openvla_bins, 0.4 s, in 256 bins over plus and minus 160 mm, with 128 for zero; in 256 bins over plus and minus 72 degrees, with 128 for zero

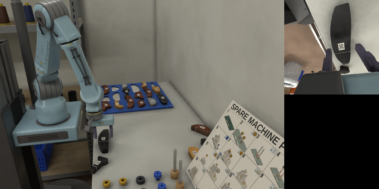R -193 176 1048, 3 93 37, 99 -7 8, 56. Base. Camera 1367, -3 -93 -37

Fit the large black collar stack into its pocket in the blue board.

129 138 132 128 128 128 197 128 128 128
